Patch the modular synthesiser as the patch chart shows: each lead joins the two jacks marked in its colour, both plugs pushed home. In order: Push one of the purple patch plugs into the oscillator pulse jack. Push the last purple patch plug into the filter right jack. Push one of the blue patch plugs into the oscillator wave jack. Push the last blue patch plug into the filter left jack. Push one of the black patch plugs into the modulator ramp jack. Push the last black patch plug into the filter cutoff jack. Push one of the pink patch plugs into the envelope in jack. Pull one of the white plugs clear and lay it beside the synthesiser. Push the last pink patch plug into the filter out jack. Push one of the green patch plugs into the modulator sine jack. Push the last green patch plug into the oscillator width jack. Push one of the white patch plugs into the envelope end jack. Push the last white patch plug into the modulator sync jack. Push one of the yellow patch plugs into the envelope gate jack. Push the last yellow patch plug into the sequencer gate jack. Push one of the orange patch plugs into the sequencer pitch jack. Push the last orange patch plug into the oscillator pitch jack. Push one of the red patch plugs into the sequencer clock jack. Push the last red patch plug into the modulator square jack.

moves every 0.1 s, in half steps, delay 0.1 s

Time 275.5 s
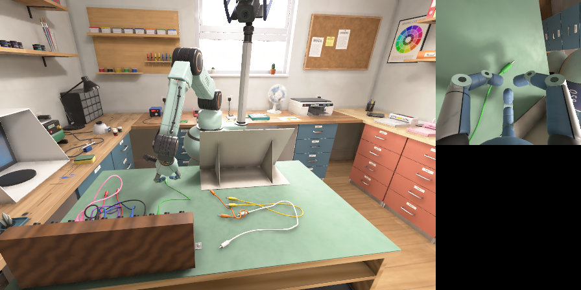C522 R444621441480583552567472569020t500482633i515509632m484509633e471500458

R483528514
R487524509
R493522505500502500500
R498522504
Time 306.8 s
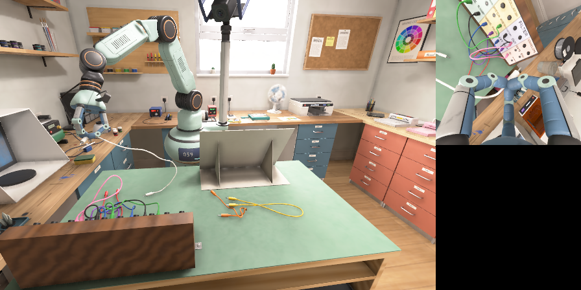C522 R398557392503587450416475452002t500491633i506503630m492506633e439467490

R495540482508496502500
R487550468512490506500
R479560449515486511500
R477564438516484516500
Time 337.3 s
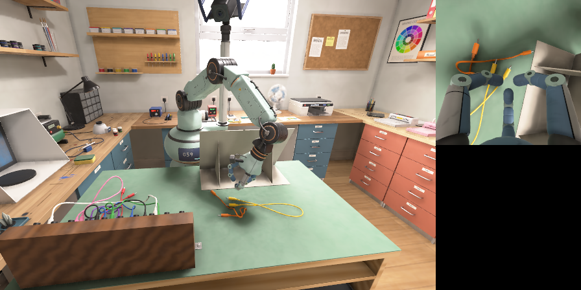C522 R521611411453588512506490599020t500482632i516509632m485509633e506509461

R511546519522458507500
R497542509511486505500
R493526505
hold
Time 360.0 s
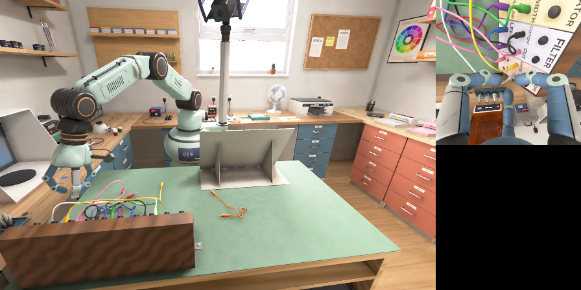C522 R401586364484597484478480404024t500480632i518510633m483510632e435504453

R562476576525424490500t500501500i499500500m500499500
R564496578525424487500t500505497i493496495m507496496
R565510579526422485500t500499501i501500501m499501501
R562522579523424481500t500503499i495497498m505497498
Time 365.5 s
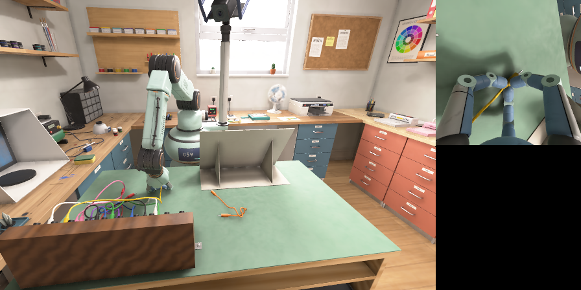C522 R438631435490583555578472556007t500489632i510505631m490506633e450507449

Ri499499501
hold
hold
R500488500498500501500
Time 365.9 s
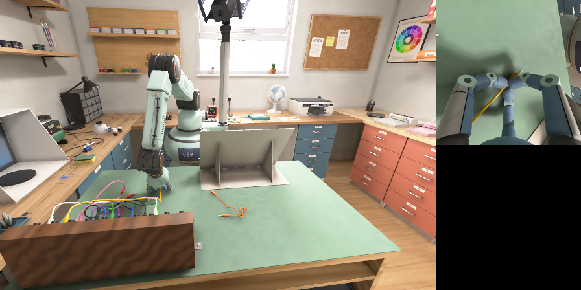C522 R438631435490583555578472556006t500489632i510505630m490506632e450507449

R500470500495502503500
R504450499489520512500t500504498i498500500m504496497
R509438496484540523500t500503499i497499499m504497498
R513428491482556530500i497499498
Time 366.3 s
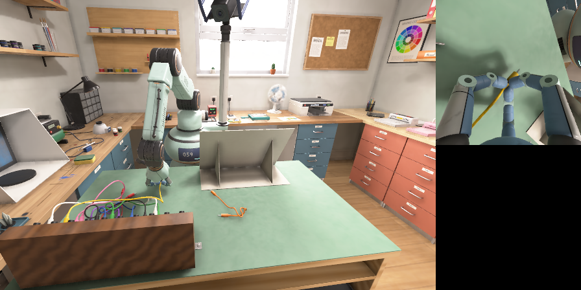C522 R439623435490586551585481549005t500490632i509505631m491506632e451501452

R520424486477566533500t500503498i496498498m505497497
R525424483474568533500t500504497i496498498m506496496
R528426481474570530500t500505497i496498498m507496495
R532428476472572527500
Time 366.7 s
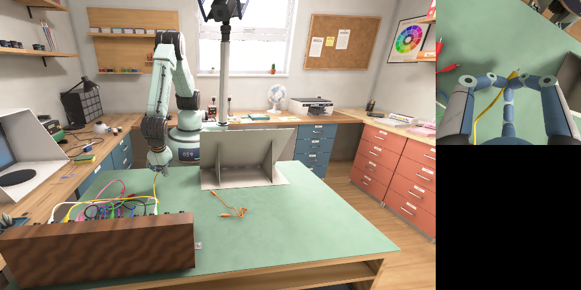C522 R443607432490592538600509504003t500490632i506503630m491506632e454486463

R534432469473572524500
R538440459472574519500t500505497
R542448451471574515500
R543458443472578512500
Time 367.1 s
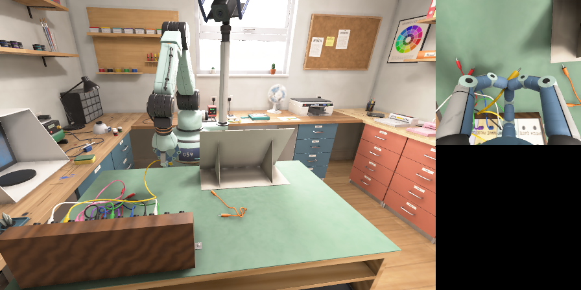C522 R451593424491597523584519449002t500490632i506503629m492506632e458476473

R543468436475578510500
R541480430477578506500
R539490427478578503500
R532502427480580499500
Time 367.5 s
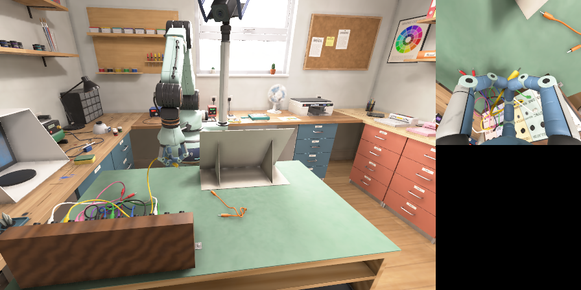C522 R461587409494599508539510409002t500491632i506503630m492507632e461474475

R526512426482582498500
R514526429486580497500
R505536431488580496500
R499546435489582495500
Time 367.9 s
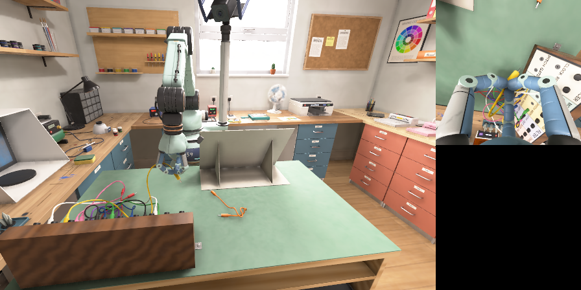C522 R466591393497600500480499402002t500491632i506503630m492507632e463481468

R496554442491582494500
R496560452495576493500
R497560463497566495500
R498554477498540497500
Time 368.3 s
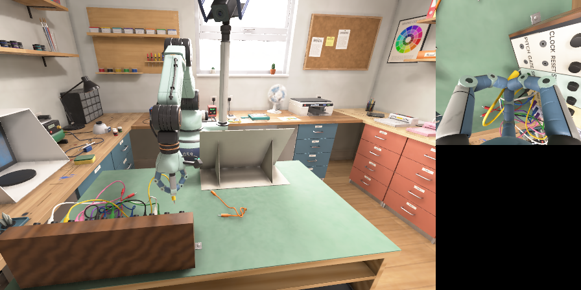C522 R465602381499600497429497430002t500491632i506503630m492507632e462492458

R500542486500514500500
R499524496t500504497m505495496
R500508500500500500500t500503498i499499500m505496497
hold
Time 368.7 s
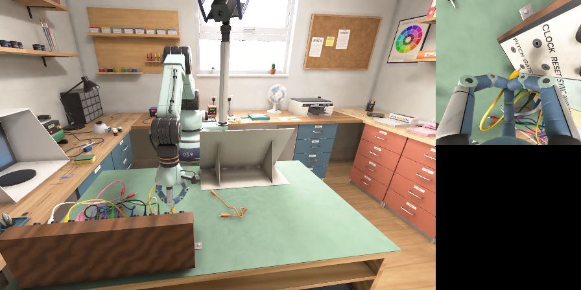C522 R465609378499600497421497439002t500491632i506503630m492506633e462499453

hold
R498506494
R496510491
R498508494
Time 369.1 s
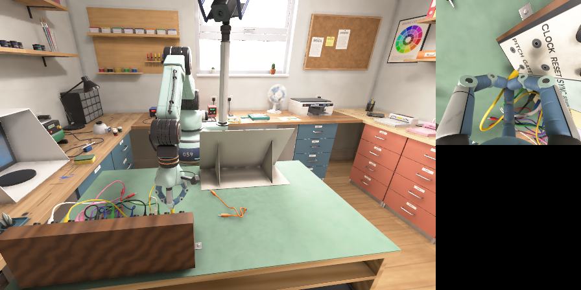C522 R465610378499600497421497439002t500490633i506503630m492506633e462499452

hold
hold
hold
R496506501t500504497i498499499m505495496
R490512502
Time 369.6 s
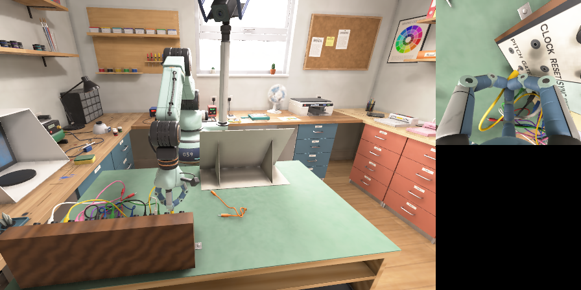C522 R465611377499600497421497439002t500490633i506503630m492506633e462501452

R490514502
R493508500
R496506498
hold
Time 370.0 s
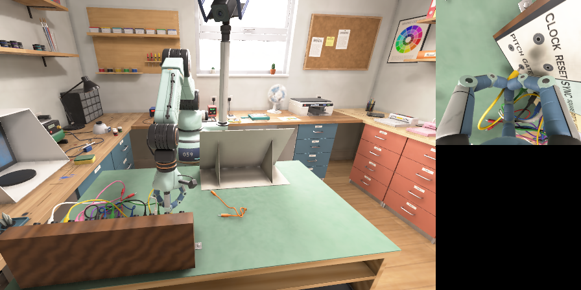C522 R463613378499600497421497439002t500490633i506503630m492506633e461501451

R504504492
R510504486t500505497i497499499m507495495
R510506483i497498498m508495494
R506510484t500507496
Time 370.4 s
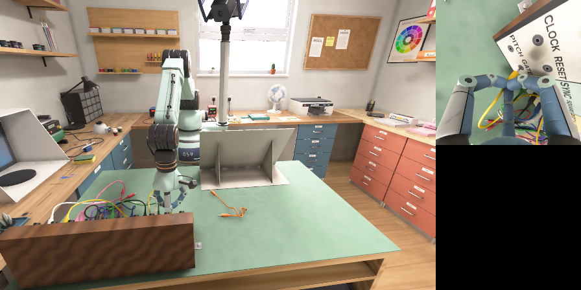C522 R464613377499600497421497439002t500490632i505503629m491505633e461502451

Rt500505498i499500500m506497497
R502514489
hold
hold
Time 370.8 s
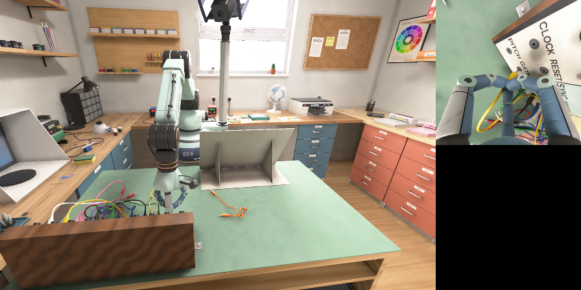C522 R464613376499600497421497439002t500489632i505502629m490505632e462503450

R501508497
R499502503
R498496508
R499492513t500505497m507496496
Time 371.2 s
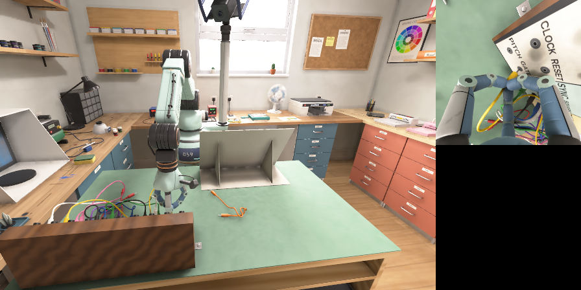C522 R464613377499600497421497439002t500490633i505503630m491506633e462502451

R500492510
hold
hold
hold
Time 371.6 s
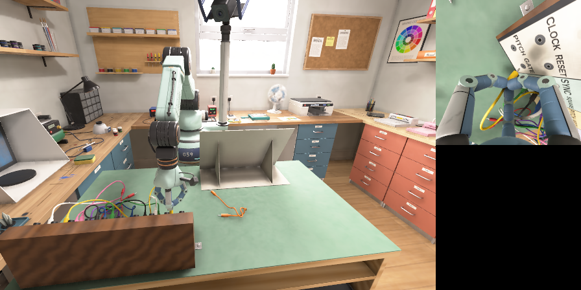C522 R464611379499600496421497439002t500490633i505503630m491506633e462500452

R503494498
R505488494
R506492491
R504500492
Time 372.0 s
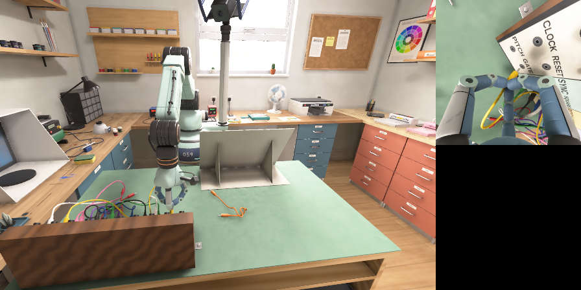C522 R465610378499600496421497439002t500490633i505503630m491506633e462500452

R503502493
hold
hold
hold
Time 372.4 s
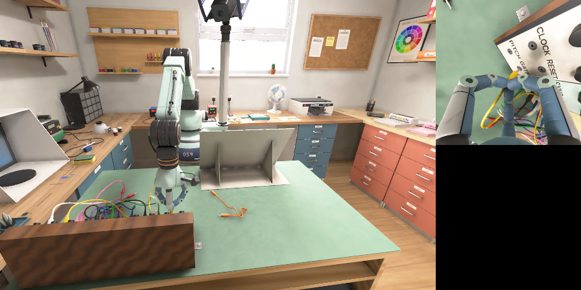C522 R465610377499600497421497439002t500490633i505503630m491506633e462501452

R495508503
R491514504
R492514503
R496510501
R496506501
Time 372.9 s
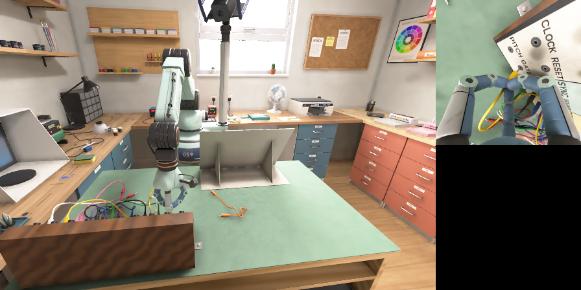C522 R464612377499600497421497439002t500490633i505503630m491506633e462501451

R496504498
R503504493
R509506489
R508508487t500506497i497498499m507495495
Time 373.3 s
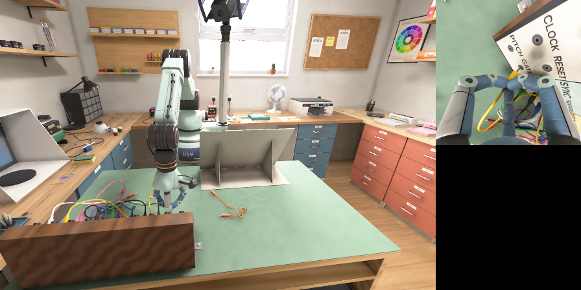C522 R464613377499600497421497439002t500490633i505503630m491506633e461502451

R504512485i497498498m508495495
Rt500505498i499500500m507496497
hold
Rm507497497
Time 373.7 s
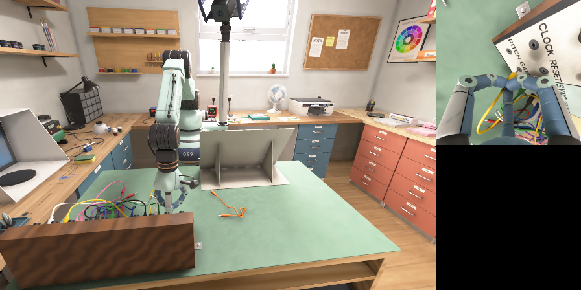C522 R465612376499600497421497439002t500489633i505503630m490505632e462503450

hold
R502514492
R501510497
R501504504
R500496510
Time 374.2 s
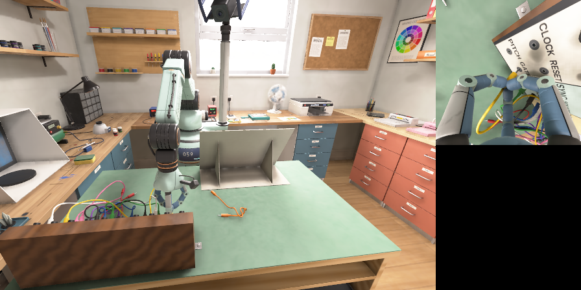C522 R465613376499600497421497439002t500489633i505503630m490505633e462503451

R499492513t500505497i499499499m507496496
R498492508m507495495
Ri498498498
hold
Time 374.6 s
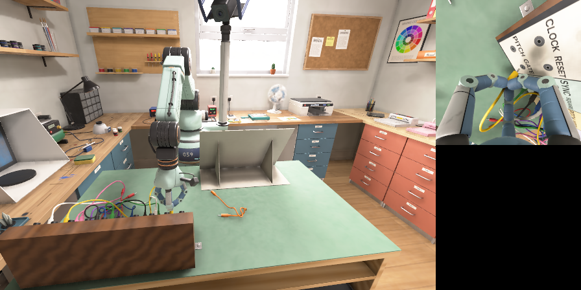C522 R464611378499600496421497439002t500491633i505504631m491506633e462500452

R500500500
R501498502
R503492498
R505488494
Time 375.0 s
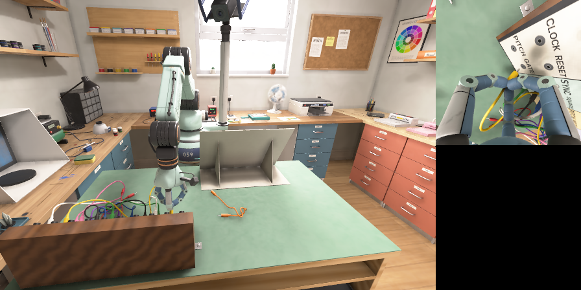C522 R465611379499600497421497439002t500491633i505503631m491506633e462500452

R506492491
R504500492
R501502494
hold
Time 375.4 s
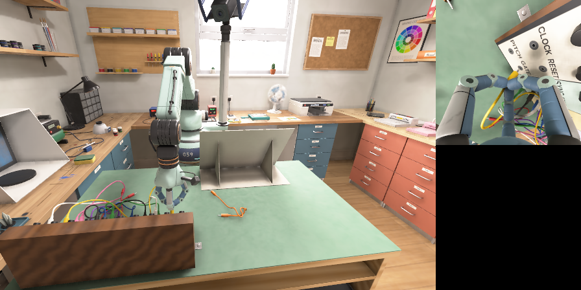C522 R465610377499600497421497439002t500491633i505503631m491506633e462500452

hold
hold
R497508499
R494514502
R494514502
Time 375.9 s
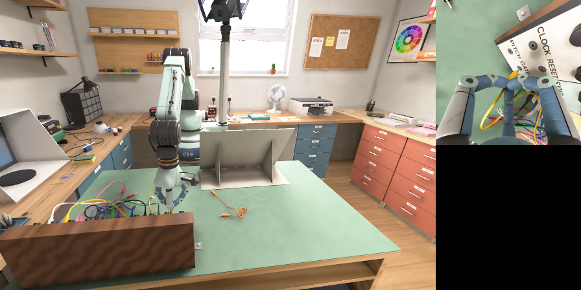C522 R465610377499600497421497439002t500491633i505503631m491506633e462501452

R494508502
R494506499
R498506497
R503506493
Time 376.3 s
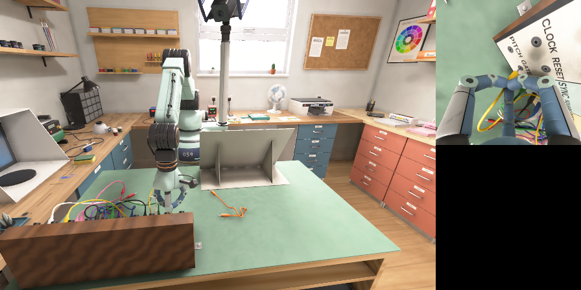C522 R464613377499600497421497439002t500491633i505503630m491506633e461502451

R508508490t500506496i497498498m508494494
R508510487t500507496i496498498
R504510488m509494494
hold
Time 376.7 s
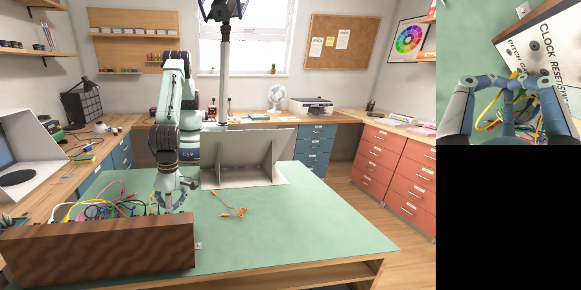C522 R465613376499600497421497439002t500490633i505503630m491506633e462503450

Ri496498497
hold
hold
R502506496t500511492i491494492m515491488
R503508493t500517486i484490484m522487479
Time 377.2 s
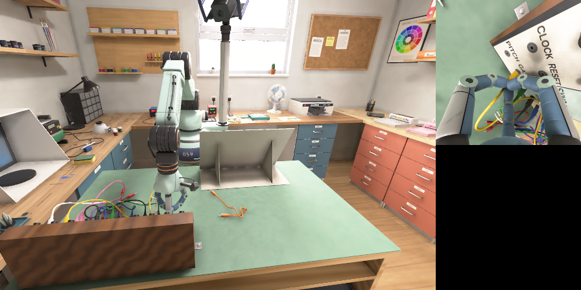C522 R465614375499600497421497439001t500490633i505503630m491506633e462504450

R502510492t500520484i481489481m525485475
R502512489
R502512489
hold
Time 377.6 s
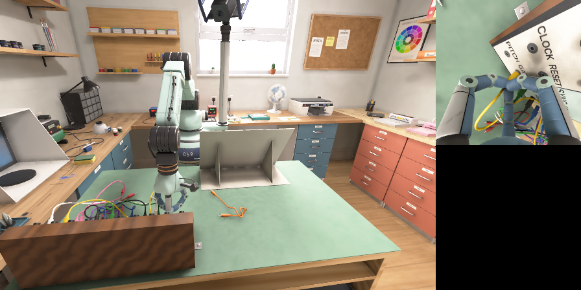C522 R465614375499600497421497439000t500491633i504503629m491506633e462505449

hold
hold
R502502499
R501500502t500515488i487492487m520488481
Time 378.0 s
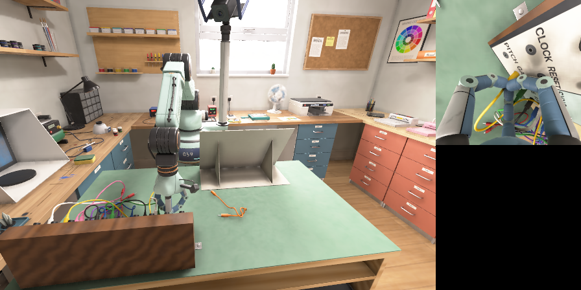C522 R465615375499600497421497439000t500491633i504503629m491506633e462505449

R499500503t500501495i501500497m505496492
Rt500490500i512506502m493503498
Rt500488501i513507503m491504499
R501498502t500489501m489505501
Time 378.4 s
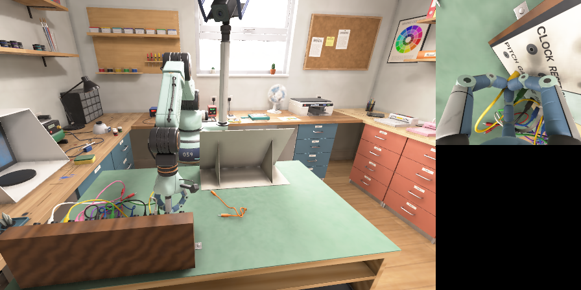C522 R465615375499600497421497439009t500486632i509505630m489507631e462505449

Rt500496500m495503502
Rm497501501
Rt500501500i503501501
hold
Ri504502502
hold
Ri504502502m500500501
Ri504502502
R501498497
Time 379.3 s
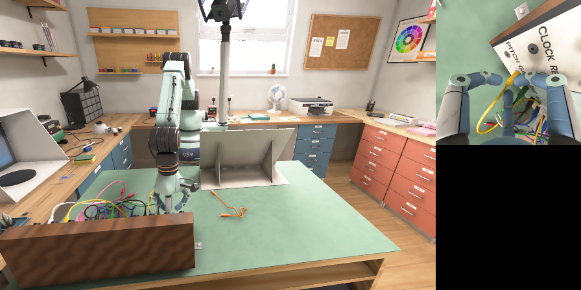C522 R465615375499600496421497439024t500480633i516509632m482510633e462504450

R501478497497500499500i504502502
R502458499496494501500i504502502
R501440504497470502500i501500500
R501432509501444504500i498499499m500500499
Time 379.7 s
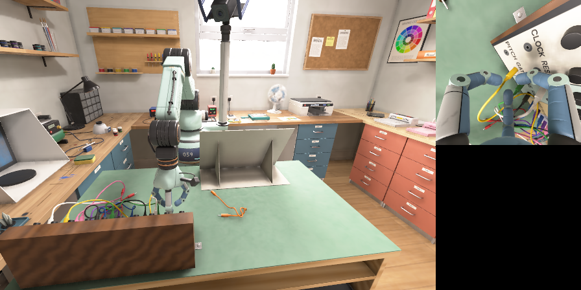C522 R465608375499600494424496435026t500480633i520511634m482510633e462501451

R505432518503428505500
R514438524506422505500
R524448532508418504500
R533458538511418505500
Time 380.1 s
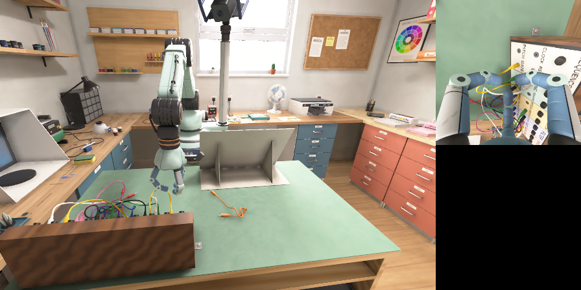C522 R467594379498600496469496405025t500480633i518510633m482510632e463492458

R539472539512420504500t500504498i494497497m505497497
R545482540514420503500t500502500i498499500m502499500
R548492537514420500500t500505498i493496496m506497497
R550500536516420499500t500499501i501500501m499501502
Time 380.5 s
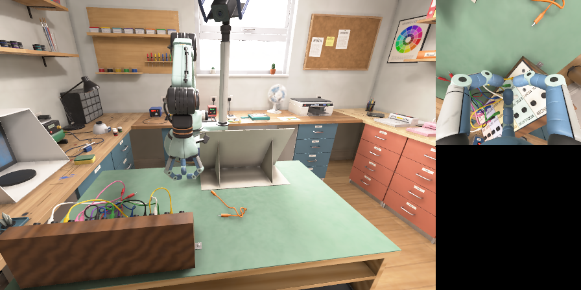C522 R476588388496600503529504404019t500482632i515509632m485508631e467487462

R550508536516420499500t500499501
R548514535518420497500i503502502m498501502
R547518536519420496500
R546522534521422495500
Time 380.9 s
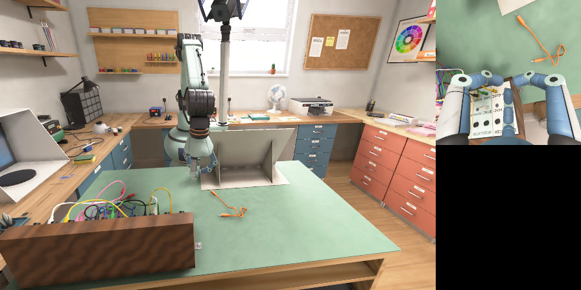C522 R487590396493599513579513440019t500482633i515509632m485509633e472487463

R544528535523422494500
R541532535523422491500
R538534534525422490500
R534538535526424489500
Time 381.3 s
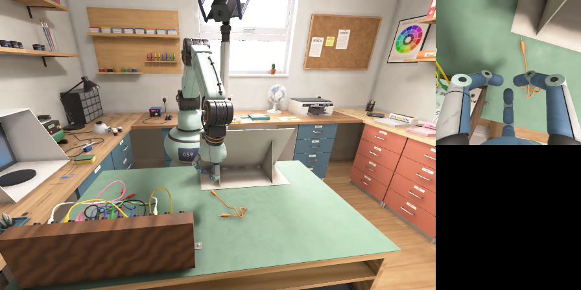C522 R496596404487596523599514497020t500482633i515509632m485509633e479491461

R531542534528426488500
R530546535531424486500
R524550534533426484500
R520554532535428483500
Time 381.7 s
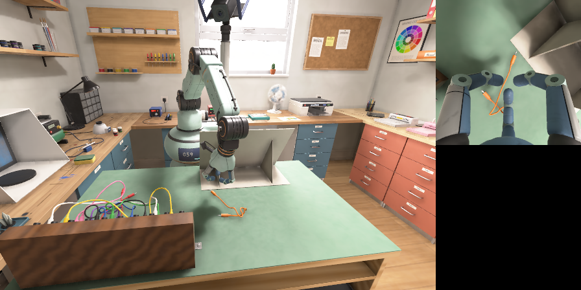C522 R502606412479591535585499553020t500482633i515509632m485509633e486499457

R512554528533434482500
R505554525530444484500
R499548520520468491500
R497540514510490498500
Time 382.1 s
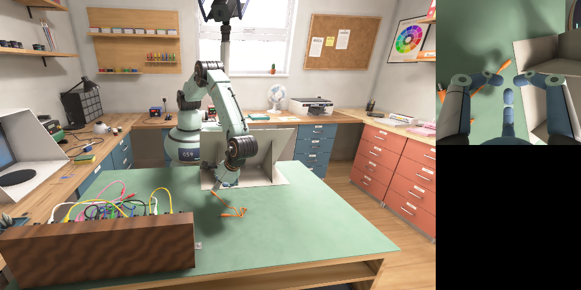C522 R504617419471584545552474581020t500482633i515509632m485509633e492511453

R496522508
hold
R500500500500500500500
hold
